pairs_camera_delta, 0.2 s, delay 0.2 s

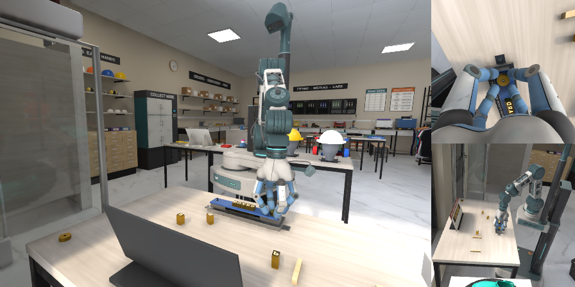R 178 198 617, 0 99 12, -100 0 -4, 32, tips 0 -26 158, 26 0 158, 0 25 158, -25 0 157. Base. Camera 324, 1 -99 -12

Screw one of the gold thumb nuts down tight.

position x=+0 y=+0 z=+0 rotation rx=+0.1 ry=-15.0 rz=-1.8 grip=+1 thumb thumb_x=+0 thumb_y=+0 thumb_z=+0 index index_x=+0 index_y=+0 index_z=+0 middle middle_x=+0 middle_y=+1 middle_z=+0 ring ring_x=-1 ring_y=+0 ring_z=+0 | base forward=+0 left=+0 turn_left=+0.0
